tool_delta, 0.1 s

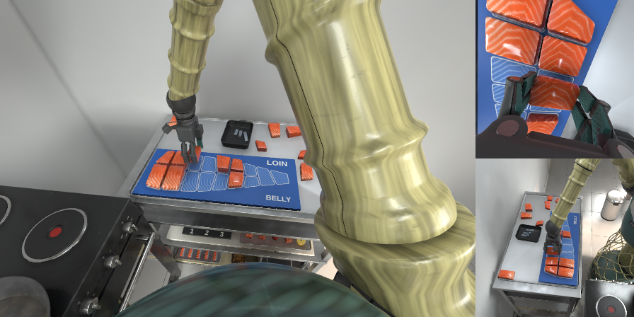R -172 541 552, 0 100 1, 12 -1 99, 73. Base. Head -23 46. Camera 617, 0 72 69, 100 0 0

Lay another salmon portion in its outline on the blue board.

R500500527501500501498 B500500500 E499500
